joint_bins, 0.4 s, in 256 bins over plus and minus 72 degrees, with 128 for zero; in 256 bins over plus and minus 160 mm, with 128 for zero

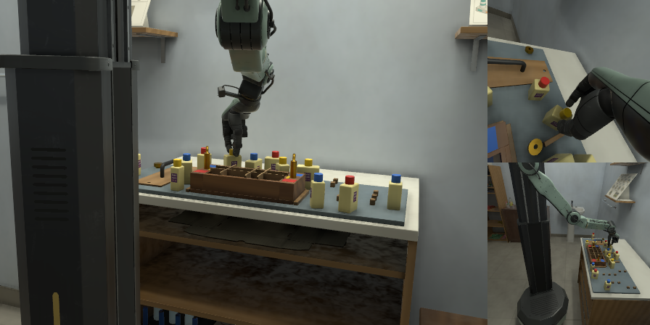R joints -83 35 46 22 -50 -38, 91 700 94, 0 0 -100, -36 93 0, 19, tips 20 30 149, 20 82 150, 8 52 90, -13 49 80. Torso joints 808. Base. Camera 113 -706 327, 1 98 -19, 100 0 3

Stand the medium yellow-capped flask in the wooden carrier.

128 128 128 128 128 128 18 128 135 128 129 122 129 128 128 128 128 128 128 128 128 128 128
